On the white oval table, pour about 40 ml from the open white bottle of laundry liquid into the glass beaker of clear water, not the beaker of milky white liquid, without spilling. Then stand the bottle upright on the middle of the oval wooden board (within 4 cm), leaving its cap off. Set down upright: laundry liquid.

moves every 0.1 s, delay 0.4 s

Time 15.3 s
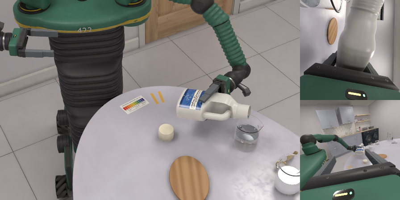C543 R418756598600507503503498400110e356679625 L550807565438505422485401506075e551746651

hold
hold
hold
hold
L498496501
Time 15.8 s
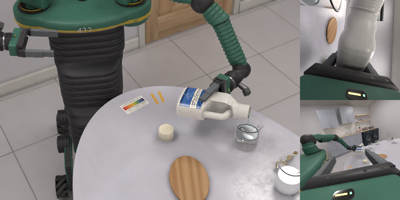C543 R418756598600507503503498400110e356679625 L550806565437504422488401505075e551745651

L498498501499500499500
L498500501499500498500
L498499502499500498500
hold
hold
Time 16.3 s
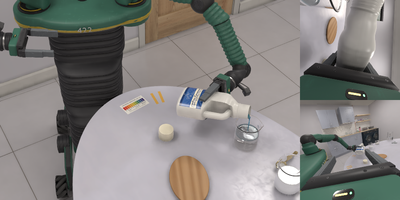C543 R418756598600507503503498400110e356679625 L550806565437504422488401505075e551745651

L499495501
hold
hold
hold
hold
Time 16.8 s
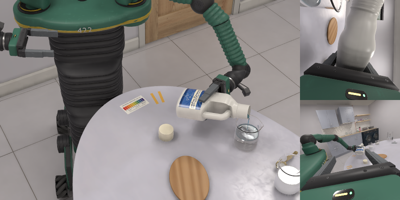C543 R418756598600507503503498400110e356679625 L550807565438505422485401506075e551745651

hold
hold
L498494501500500502500
L498493501501500503500
L499493502
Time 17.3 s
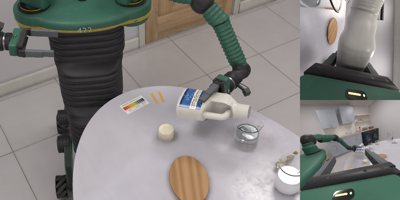C543 R418756598600507503503498400110e356679625 L550807565438505422485401506075e551745651

hold
hold
L498496501
hold
hold
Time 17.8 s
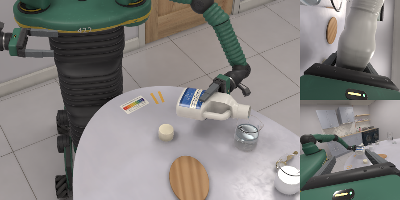C543 R418756598600507503503498400110e356679625 L550806565437504422488401505075e551745651

hold
hold
hold
hold
hold
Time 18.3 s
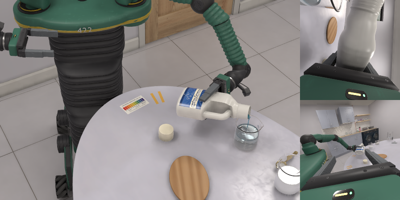C543 R418756598600507503503498400110e356679625 L550806565437504422488401505075e551745651

hold
hold
hold
hold
hold
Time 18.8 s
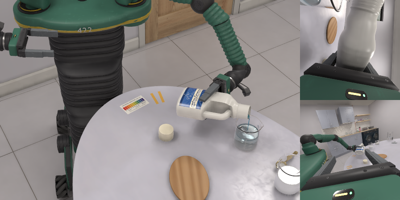C543 R418756598600507503503498400110e356679625 L550806565437504422488401505075e551745651

hold
hold
hold
hold
hold
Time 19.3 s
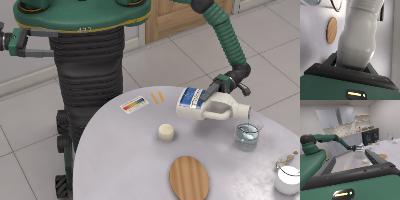C543 R418756598600507503503498400110e356679625 L550806565437504422488401505075e551745651

hold
hold
hold
hold
hold
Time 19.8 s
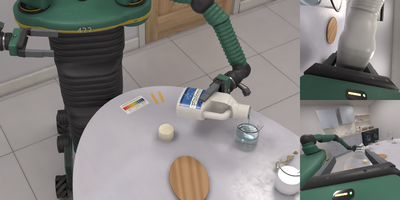C543 R418756598600507503503498400110e356679625 L550806565437504422488401505075e551745651

hold
hold
hold
hold
hold
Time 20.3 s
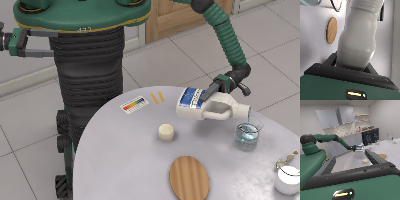C543 R418756598600507503503498400110e356679625 L550806565437504422488401505075e551745651

hold
hold
hold
hold
hold
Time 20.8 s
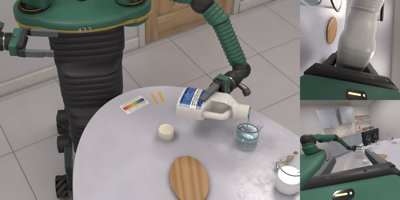C543 R418756598600507503503498400110e356679625 L550806565437504422488401505075e551745651

hold
hold
L499499501499500497500
L499502501497500495500
L499506501496500492500
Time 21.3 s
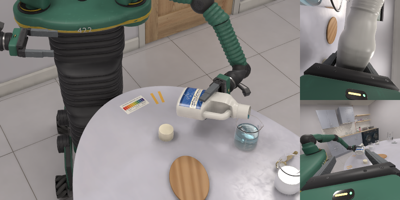C543 R418756598600507503503498400110e356679625 L550806565437504422488401505075e551745651

L499509501495500489500
L500510501495500488500
L501509501495500488500
L502506500497500491500
L501503500498500494500
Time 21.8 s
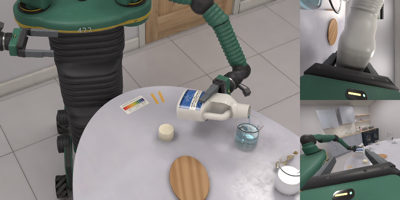C543 R418756598600507503503498400110e356679625 L550809565438506422481402508075e551746651

hold
hold
hold
hold
hold
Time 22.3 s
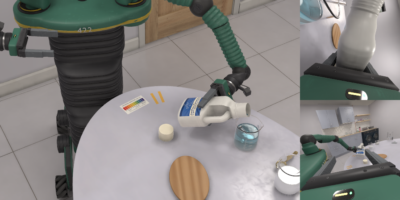C543 R418756598600507503503498400110e356679625 L551815564439512421463408515075e550748651

hold
hold
hold
hold
L498494502500500502500
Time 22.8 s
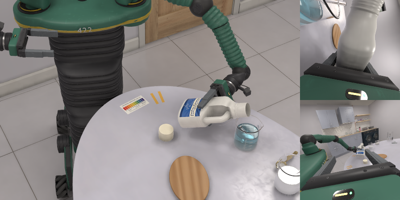C543 R418756598600507503503498400110e356679625 L551815564439512421462409515075e550748651

L497492502501500504500
L496489502503500507500
L496486503503500509500
L496485503504500510500
L497485502504500510500
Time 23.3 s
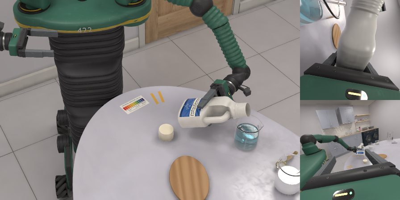C543 R418756598600507503503498400110e356679625 L551815564439512421463408515075e550748651

L497486502503500509500
L497487502503500508500
L498488502502500507500
L499489501502500505500
L499492501501500503500
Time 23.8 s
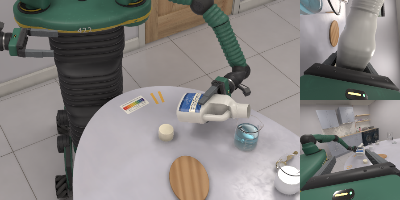C543 R418756598600507503503498400110e356679625 L550810565438508422477403509075e551746651

L498493501500500502500
L498494501
hold
L499495502500500500500
hold
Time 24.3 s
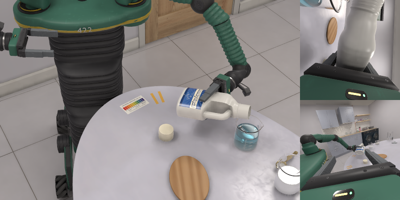C543 R418756598600507503503498400110e356679625 L550806565437504422487401505075e551745652

hold
L498496501
hold
hold
hold
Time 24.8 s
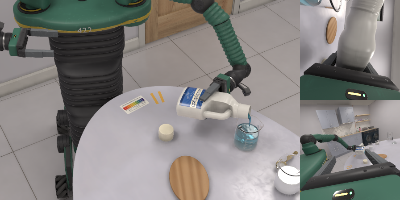C543 R418756598600507503503498400110e356679625 L550806565437504422488401505075e551745652

hold
hold
hold
L499499501499500498500
L499503501498500495500
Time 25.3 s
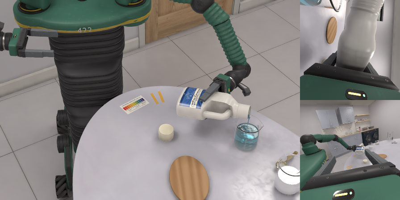C543 R418756598600507503503498400110e356679625 L550806565437504422488401505075e551745652

L499508501496500491500
L499510501495500488500
L500510501495500488500
L501508500495500488500
L502506500496500491500
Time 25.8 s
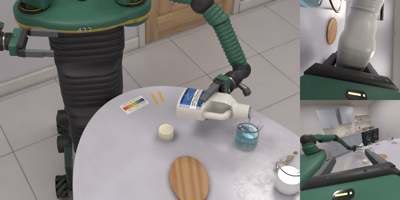C543 R418756598600507503503498400110e356679625 L550807565437505422485401506075e551746652

L501503501497500494500
hold
hold
hold
hold
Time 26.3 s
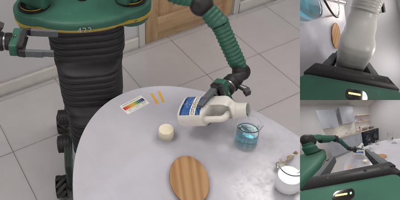C543 R418756598600507503503498400110e356679625 L551814564439511422465408514075e550748651

hold
hold
hold
hold
hold
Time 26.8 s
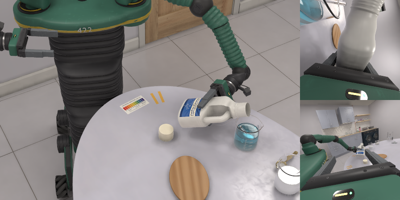C543 R418756598600507503503498400110e356679625 L551815564439512421462409515075e550749651

L498495499500499499500
L497494495499499497500
L495491490498499494500
L494488485498498491500
L492486479497497488500
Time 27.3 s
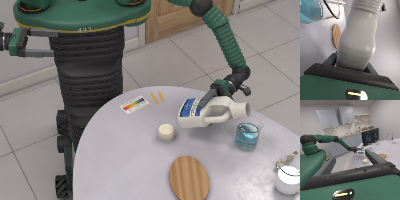C543 R418756598600507503503498400110e356679625 L551815564439512421462409515075e550749651

L491486475496497485500
Re500501499 L491486472496497484500e493477486
L491486471496497483500
L490487470496497483500
L490489469495497483500
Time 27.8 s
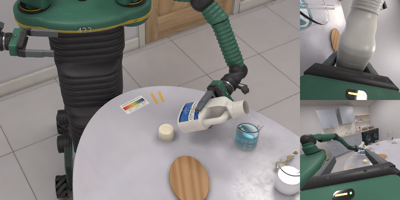C543 R418756598600507503503498400110e356679625 L550812557445517419449416517075e550741649

L490490469495497483500
L490491468495497483500
L490492467496496483500
L489493467496496483500
L489493466495496483500
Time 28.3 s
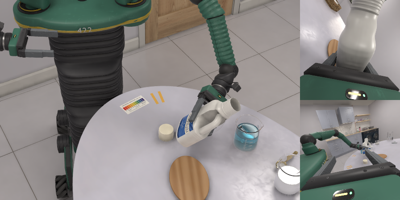C543 R418756598600507503503498400110e356679625 L546808541457527414424438519075e547730643

L490494466495497483500
L490494468495497483500
L491494470496497484500
L491497474496497486500
L493500477496497488500
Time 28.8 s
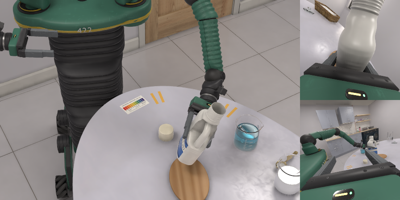C543 R418756597600507503503498400110e356679625 L541807523472531409407467517075e542728637

L494507484497498491500
L496512491498499495500
L499515498499499498500
L500513501
L500508502
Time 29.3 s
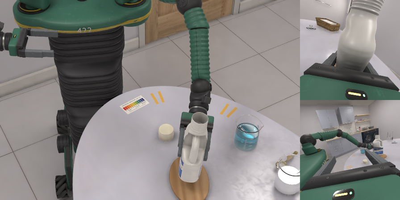C543 R418756597600507503503498400110e356679625 L537808507486530406401494513075e536734629

L499504502
hold
hold
L499495502500500499500
hold
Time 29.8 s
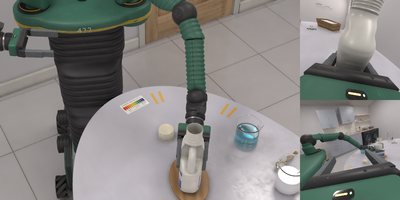C543 R418756597600507503503498400110e356679625 L536816504488529405401499512075e533743627

hold
L499497502499500499535
hold
hold
hold
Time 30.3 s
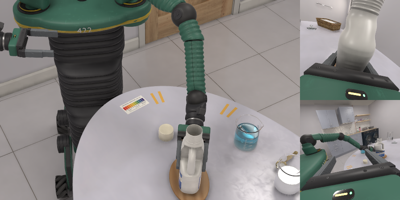C543 R418756597600507503503498400110e356679625 L536817504488530405401499512075e532744626

hold
hold
L500498503
L500496507
L501494514
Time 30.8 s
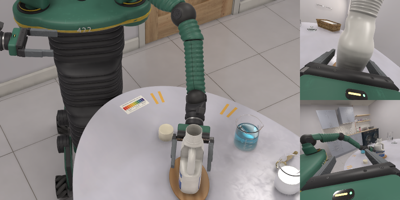C543 R417756598600507503503498400110e356679625 L536816504489529405401500512110e532744626

L502492522e512482510
L503488530
L503485536
L504481540
L504477541
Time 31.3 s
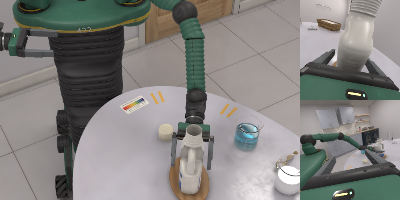C543 R417756598600507503503498400110e356679625 L536816507489529405401501512110e534742628

L504474540
L503471537
L503473533
L502476527
L501482519
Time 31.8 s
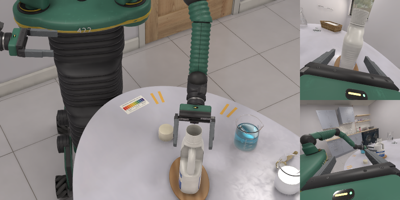C543 R417756598600507503503498400110e356679625 L539809525489529405401501511110e543727638

L500488512
L500493507
hold
hold
L499498501
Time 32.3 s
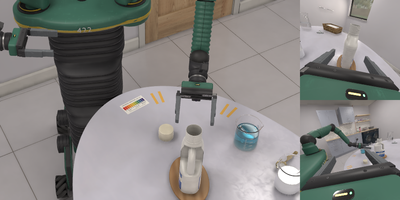C543 R417756598600507503503498400110e356679625 L541797540489529405401501512110e547712649

hold
hold
hold
L500499500
hold
